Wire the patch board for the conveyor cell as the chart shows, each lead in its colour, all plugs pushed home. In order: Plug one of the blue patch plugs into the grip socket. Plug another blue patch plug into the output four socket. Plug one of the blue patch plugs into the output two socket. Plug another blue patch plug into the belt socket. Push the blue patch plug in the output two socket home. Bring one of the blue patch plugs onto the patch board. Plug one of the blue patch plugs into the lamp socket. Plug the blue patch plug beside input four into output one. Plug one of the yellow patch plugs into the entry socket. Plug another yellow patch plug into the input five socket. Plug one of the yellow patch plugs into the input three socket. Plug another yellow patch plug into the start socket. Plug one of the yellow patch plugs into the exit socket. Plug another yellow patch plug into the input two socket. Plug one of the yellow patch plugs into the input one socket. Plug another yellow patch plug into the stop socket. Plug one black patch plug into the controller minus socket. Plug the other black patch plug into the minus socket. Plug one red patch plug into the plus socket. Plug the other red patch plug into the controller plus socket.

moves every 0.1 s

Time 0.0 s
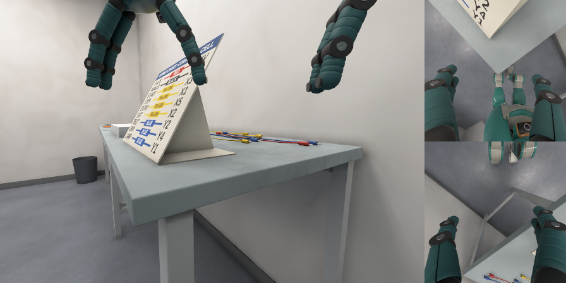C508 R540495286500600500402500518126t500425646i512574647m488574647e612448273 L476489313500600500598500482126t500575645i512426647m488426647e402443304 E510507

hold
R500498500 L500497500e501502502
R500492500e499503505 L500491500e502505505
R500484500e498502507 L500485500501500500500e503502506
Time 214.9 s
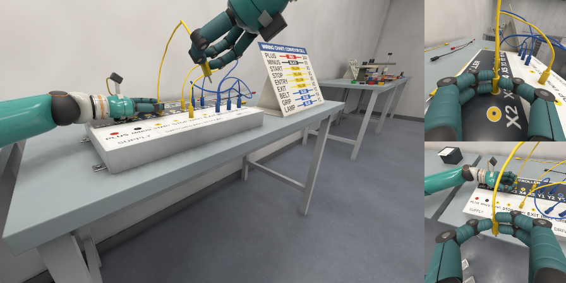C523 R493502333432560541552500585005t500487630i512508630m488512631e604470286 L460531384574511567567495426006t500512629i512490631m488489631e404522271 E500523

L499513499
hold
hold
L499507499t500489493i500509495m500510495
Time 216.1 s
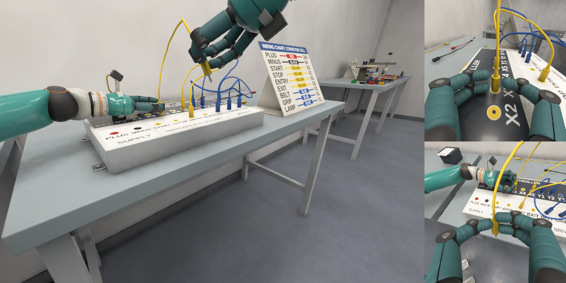C523 R493502333432560541552500585005t500487630i512508630m488512631e604470285 L459530383573514567567498426018t500519629i512483631m488483631e402521270 E500523

L492498492e488498493
L487496488
R499502501 L484492485
R492506505502500503500 L481482482
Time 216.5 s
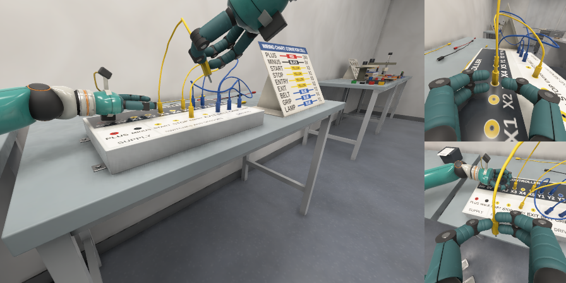C523 R493503333432560541552500585005t500487630i512508630m488512631e604470286 L454528378573514567568498426018t500518629i512483631m488483631e395520265 E500523

R485510510504501507500 L479471482
R479514515505502509500 L475469486499501502500
R475516518507502510500 L472473490497501503500
R473518519507502511500 L469483495495500505500
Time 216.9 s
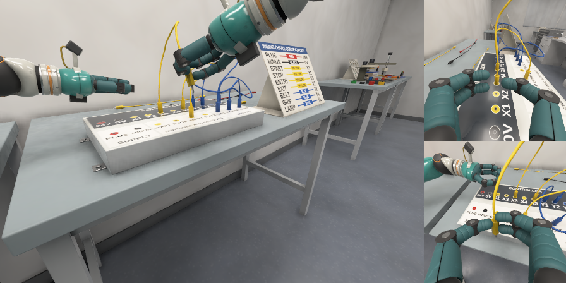C523 R484508339426548547553500585005t500487630i512508630m488512631e598482288 L443516372573517566568498426018t500518629i512483631m488483631e382512259 E500523

R473518519507502511500 L467494496494500508500
R473517519508502511500 L471500487493501509500e478473490
R473518518508502511500 L476501475492501509500
R476519516506501509500 L478501465492501510500
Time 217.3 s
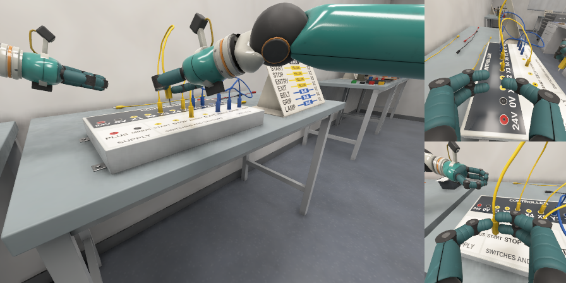C523 R472515348420530553555500583005t500487630i512508630m488512631e587501288 L430514365570533564568499426018t500518629i512483631m488483631e372500254 E500523

R479519514504501507500 L481501460492501510500
R484517511503501504500 L484501463492501509500
R489515508 L487501471494501507500
R494509505 L493500484497501504500
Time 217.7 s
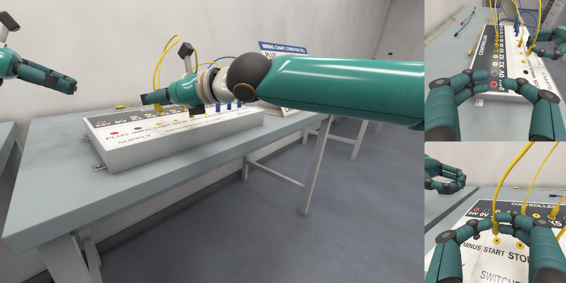C523 R465522353419522554556500583005t500487630i512508630m488512631e577510287 L422515349564549559567500426018t500518629i512483631m488483631e363487243 E500523

hold
hold
hold
hold
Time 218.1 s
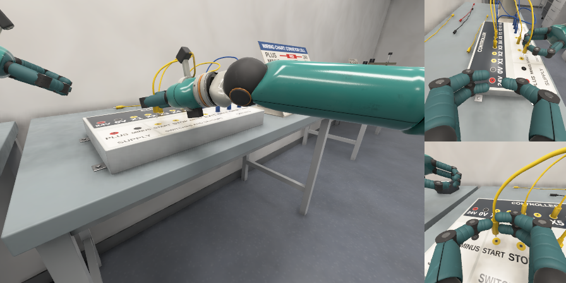C523 R464523353419522555556500583005t500487630i512508630m488512631e577511286 L421515348564550558567500426018t500518629i512483631m488483631e363486242 E500523

R502505498
R503510497
R500511499
R497509501
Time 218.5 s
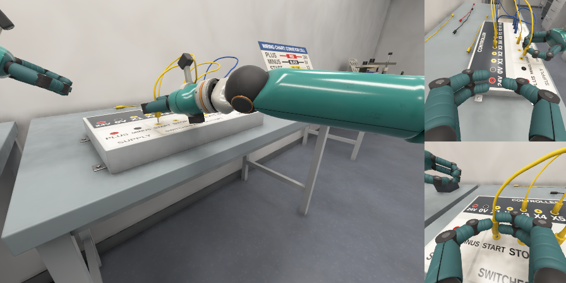C523 R464526353419522555556500583005t500487630i512508630m488512631e577513285 L421515348564550558567500426018t500518629i512483631m488483631e363486242 E500523

R497507501
R499505501
R500505500
R500504499
